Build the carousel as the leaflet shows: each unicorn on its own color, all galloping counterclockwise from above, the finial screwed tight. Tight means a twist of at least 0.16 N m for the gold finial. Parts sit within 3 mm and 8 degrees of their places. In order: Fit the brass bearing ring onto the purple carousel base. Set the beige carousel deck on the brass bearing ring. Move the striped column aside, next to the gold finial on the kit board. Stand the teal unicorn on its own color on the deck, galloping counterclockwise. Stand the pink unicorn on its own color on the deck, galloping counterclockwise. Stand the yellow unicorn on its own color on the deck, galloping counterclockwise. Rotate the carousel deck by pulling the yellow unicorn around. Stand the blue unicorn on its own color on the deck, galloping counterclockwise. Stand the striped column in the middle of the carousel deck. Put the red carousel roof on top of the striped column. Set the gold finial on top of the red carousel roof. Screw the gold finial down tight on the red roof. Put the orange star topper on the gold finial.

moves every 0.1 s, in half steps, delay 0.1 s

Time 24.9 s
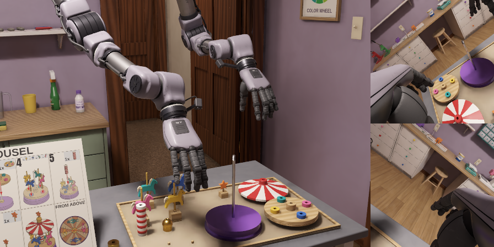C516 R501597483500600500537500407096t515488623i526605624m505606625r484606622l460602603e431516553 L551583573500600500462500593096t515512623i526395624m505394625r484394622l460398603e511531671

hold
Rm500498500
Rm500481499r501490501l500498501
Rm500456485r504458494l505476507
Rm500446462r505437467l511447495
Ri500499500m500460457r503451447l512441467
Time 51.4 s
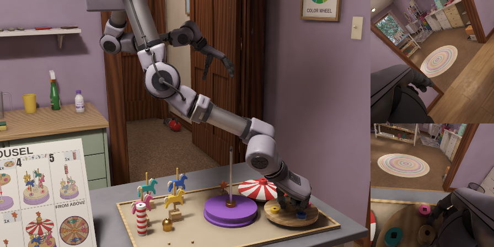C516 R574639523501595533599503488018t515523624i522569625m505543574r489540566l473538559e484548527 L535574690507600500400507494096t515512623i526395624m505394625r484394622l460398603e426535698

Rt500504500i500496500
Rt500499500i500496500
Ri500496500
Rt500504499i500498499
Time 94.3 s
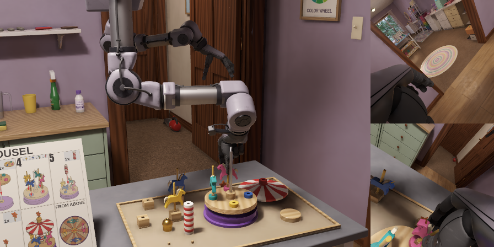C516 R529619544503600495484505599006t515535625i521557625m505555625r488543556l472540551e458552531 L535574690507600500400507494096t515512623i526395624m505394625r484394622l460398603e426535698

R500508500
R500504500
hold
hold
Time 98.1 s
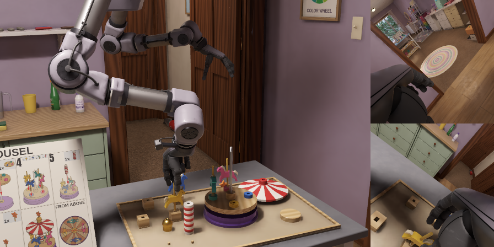C516 R490622526502600494467506594034t515522624i523571625m505572625r489540566l473538559e428539509 L535574690507600500400507494096t515512623i526395624m505394625r484394622l460398603e426535698

R500534500t500505500i499494500m500495500
R500534500t500504500i499494500m500495500
R500528500t500504500i499494500m500495500
R500518500t500504500i499494500m500495500
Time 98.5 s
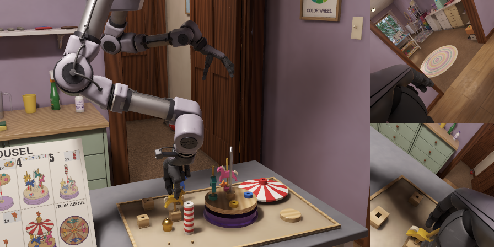C516 R489629526502600494467506594021t515528624i522564626m505565625r489540566l473538559e430541512 L535574690507600500400507494096t515512623i526395624m505394625r484394622l460398603e426535698

R500510500t500504500i499494500m500495500
Rt500504500i499494500m500495500
Rt500504500i499494500m500495500
Rt500501500i500498499m500495500
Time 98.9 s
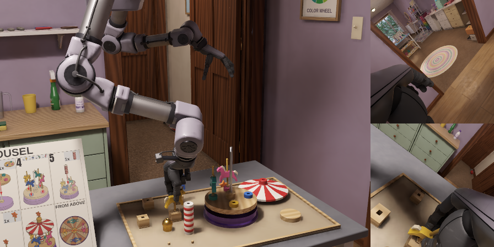C516 R490631526502600494467506594010t515532625i521557626m505559625r489540566l473538559e431542514 L535574690507600500400507494096t515512623i526395624m505394625r484394622l460398603e426535698

Rt500500499m500494500
Rt501509497i499493498m500497498r500500499
Rt502519494i499489497m500495496r500500497l500500498
Rt503526490i499486495m500492494
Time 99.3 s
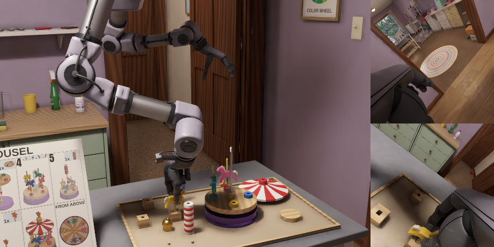C516 R490631526502600494467506594008t515532624i521555626m505556625r489540565l473538559e431542514 L535574690507600500400507494096t515512623i526395624m505394625r484394622l460398603e426535698

Rt503524491m500491495r500500497l500500497
Rr500500497
Rl500500498
Rr500500497l500500498
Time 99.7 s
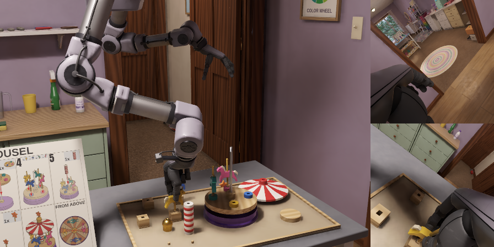C516 R489631526502600494467506594007t515534624i521555626m505556625r489540561l473538556e431542514 L535574690507600500400507494096t515512623i526395624m505394625r484394622l460398603e426535698

hold
R500494500r500501497l500501498
R500484500
R502470499
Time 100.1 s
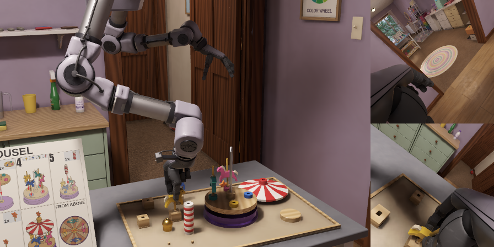C516 R489630526502600494467506594007t515534624i521555626m505556625r488541558l473538553e431542514 L535574690507600500400507494096t515512623i526395624m505394625r484394622l460398603e426535698

R504456498500502500500i499486494r500501499l500501498
R516448491502506504500
R540450478507512510500
R564454467511516515500r500501499l500501499
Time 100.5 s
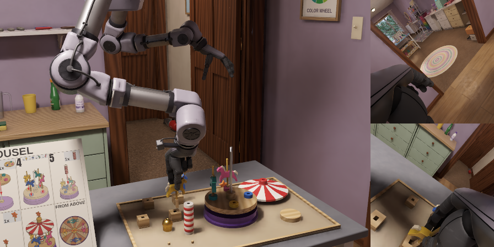C516 R492620525500600495470505595007t515534624i521555626m505556625r488542557l472539551e429539508 L535574690507600500400507494096t515512623i526395624m505394625r484394622l460398603e426535699

R578458463512520517500
R580462464512520517500
R584462467514522516500
R587470475514520516500
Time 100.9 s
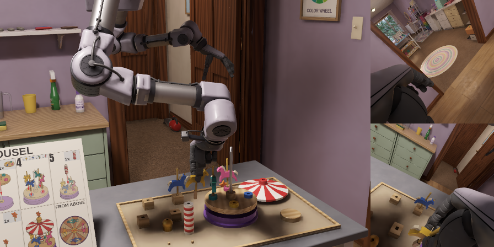C516 R508611518488599504484494598007t515534624i521555626m505556625r488543556l472540551e444537496 L535574690507600500400507494096t515512623i526395624m505394625r484394622l460398603e426535698

R592482486513518514500
R590498500510514509500
R581512506
R560522506
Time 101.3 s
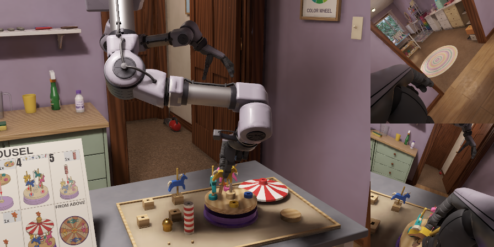C516 R527609516480597515497484599006t515534624i521555626m505556625r488543556l472540551e464539497 L535574690507600500400507494096t515512623i526395624m505394625r484394622l460398603e426535698

R537528505
R517526503
R505514502
hold
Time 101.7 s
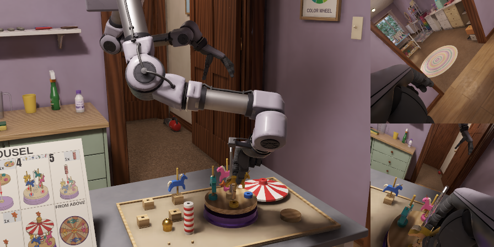C516 R534614517480597515497484599006t515534624i521555626m505556625r488543556l472540551e475542504 L535574690507600500400507494096t515512623i526395624m505394625r484394622l460398603e426535698

hold
hold
R500502500
R501506497499500503500
R501508497498500505500
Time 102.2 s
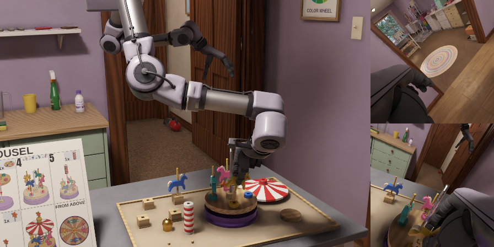C516 R534614516480597515497484599006t515534624i521555626m505556625r488543556l472540551e476542505 L535574690507600500400507494096t515512623i526395624m505394625r484394622l460398603e426535698

R504508498
R505506498
R507504495
hold
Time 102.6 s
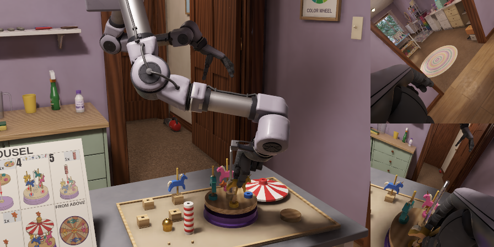C516 R534616516478597514497485599006t515534624i521555626m505556625r488543556l472540551e478542506 L535574690507600500400507494096t515512623i526395624m505394625r484394622l460398603e426535698

R498500501493500494500
R492500506489500490500
R487502510487500486500
R489502509489500485500
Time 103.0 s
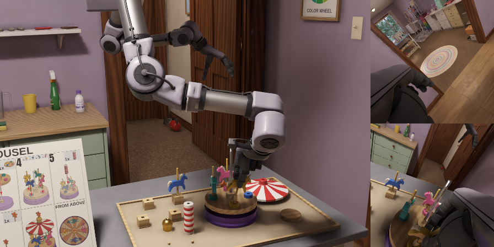C516 R534616516483598509496490599007t515534624i521555626m505556625r488543556l472540551e475543506 L535574690507600500400507494096t515512623i526395624m505394625r484394622l460398603e426535698

R489502509490500487500
R491502509488500488500
R492504508491500489500
R493506505494500492500
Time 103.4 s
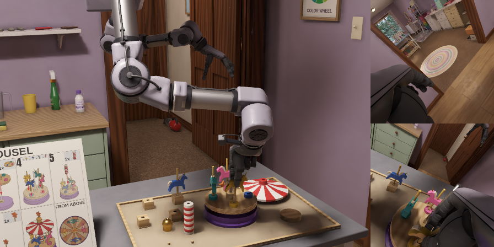C516 R532617518493600500496499600007t515534624i521555626m505556625r488543556l472540551e466544506 L535574690507600500400507494096t515512623i526395624m505394625r484394622l460398603e426535699

R495508502
R499510503
R500512500
R500512500
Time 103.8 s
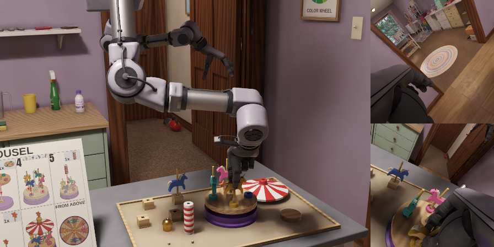C516 R532619518495600499496501600006t515534624i521555626m505556625r488543556l472540551e463545507 L535574690507600500400507494096t515512623i526395624m505394625r484394622l460398603e426535698

R500510500
R501508502
hold
hold
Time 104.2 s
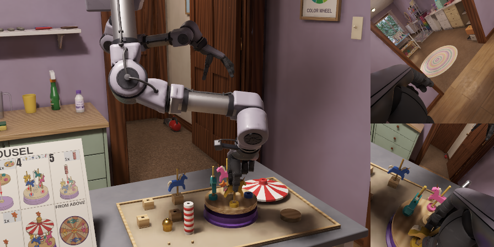C516 R532621519495600499496501600006t515534624i521555626m505556625r488543556l472540551e464545508 L535574690507600500400507494096t515512623i526395624m505394625r484394622l460398603e426535698

hold
R497500499500506500500
R493500499500514500500
R488500499500522500500
R487500499500528500500
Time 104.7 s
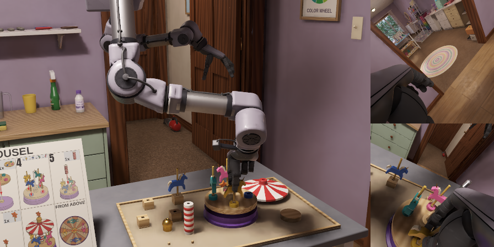C516 R531621518495600499500501600006t515534624i521555626m505556625r488543556l472540551e463545507 L535574690507600500400507494096t515512623i526395624m505394625r484394622l460398603e426535698

R486500502500532500500
R484498503500536500500
R484500503500536500500
R485500505500536500500
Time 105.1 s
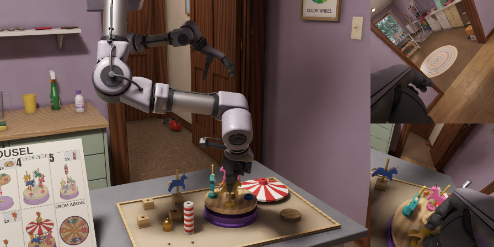C516 R528621519495600500524502597006t515534624i521555626m505556625r488543556l472540551e454543504 L535574690507600500400507494096t515512623i526395624m505394625r484394622l460398603e426535699

R485500506499538498500
R484500507501538497500
R484500507502536499500
R484500509500538500500
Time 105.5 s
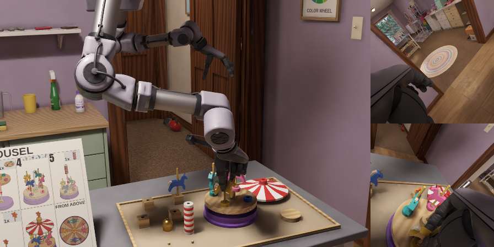C516 R525621520495600501549501587006t515534624i521555626m505556625r488543556l472540551e444541503 L535574690507600500400507494096t515512623i526395624m505394625r484394622l460398603e426535699

R487500510500538500500
R488500512500536500500
R488500512500536500500
R489500514499538498500
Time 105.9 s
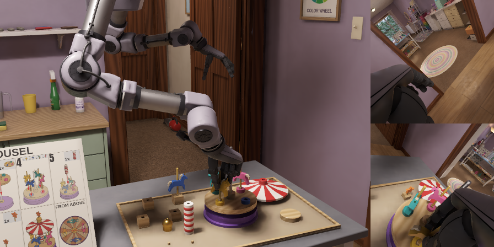C516 R522620522495600503572501570006t515534624i521555626m505556625r488543556l472540551e435540506 L535574690507600500400507494096t515512623i526395624m505394625r484394622l460398603e426535699

R489500514499538498500
R491502515500536500500
R493500514500534500500
R493500514500530500500
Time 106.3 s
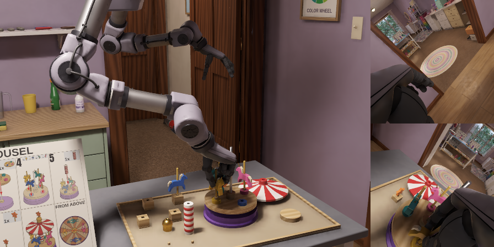C516 R520620525497600504588501547006t515534624i521555626m505556625r488543556l472540551e427540514 L535574690507600500400507494096t515512623i526395624m505394625r484394622l460398603e426535698

R494500511498522501500
R497500508498516501500
R499500503500510500500
hold
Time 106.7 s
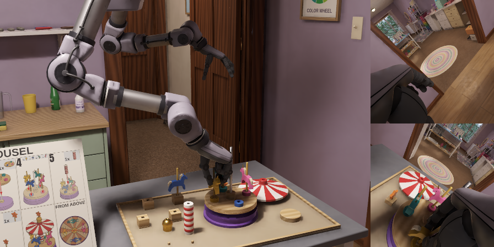C516 R519620527497600504595502531006t515534624i521555626m505556625r488543556l472540551e423541522 L535574690507600500400507494096t515512623i526395624m505394625r484394622l460398603e426535698

hold
hold
R498502501501500493500t503517494i499489496m500494497
R496502500504500485500t501506499i500496499m500498499
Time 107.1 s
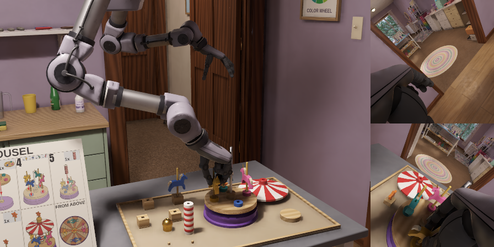C516 R518620527497600504596502529006t515534624i521555626m505556625r488543556l472540551e423541522 L535574690507600500400507494096t515512623i526395624m505394625r484394622l460398603e426535698

R493500499505500482500t500499500i500501500m500501500
R495500498505500482500
R497500497504502485500t500499500
R497500497504502489500i500501500m500501500
